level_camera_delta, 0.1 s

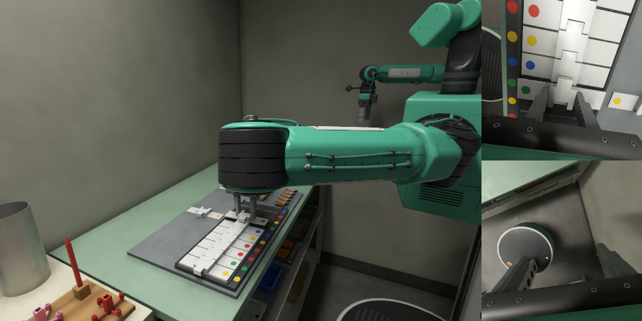R 591 198 1212, 0 100 0, 61 0 79, 110. L 0 406 710, 0 100 0, -88 0 47, 41. Base. Camera 465, -1 30 95, 100 4 0

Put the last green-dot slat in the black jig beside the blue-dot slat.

R500500500 L501510500500500500490 B500500500
